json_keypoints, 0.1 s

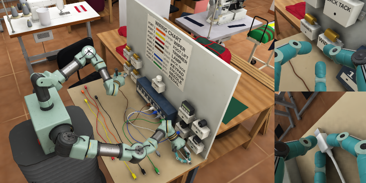R 674 -458 22, 21 -74 -63, -18 61 -77, 19, tips 0 -14 147, 17 9 146, -17 10 146. L 594 233 224, 69 68 -25, 66 -43 62, 24, tips 0 14 146, 20 -12 146, -20 -11 146. Base. Camera -12 -955 1287, 39 63 -68, 86 -51 2
{"right": {"points": [648.2, -368.2, 97.8, 677.1, -469.4, 36.9, 670.2, -445.6, 6.6], "thumb": [0.0, -13.9, 146.7], "index": [17.2, 9.3, 146.2], "middle": [-16.8, 9.6, 146.5]}, "left": {"points": [511.1, 151.8, 254.1, 608.0, 223.9, 237.2, 579.3, 242.9, 210.2], "thumb": [0.0, 13.7, 146.5], "index": [19.8, -11.5, 146.2], "middle": [-20.1, -11.1, 146.1]}, "base": [0.0, 0.0, 0.000]}

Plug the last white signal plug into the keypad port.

{"right": {"points": [648.2, -368.2, 97.7, 677.1, -469.4, 36.9, 670.2, -445.6, 6.6], "thumb": [0.0, -14.1, 146.6], "index": [17.0, 9.2, 146.2], "middle": [-16.9, 9.6, 146.5]}, "left": {"points": [511.1, 151.6, 254.2, 608.1, 223.7, 237.3, 579.2, 242.8, 210.2], "index": [19.9, -11.2, 145.7], "middle": [-19.5, -11.0, 145.5]}}
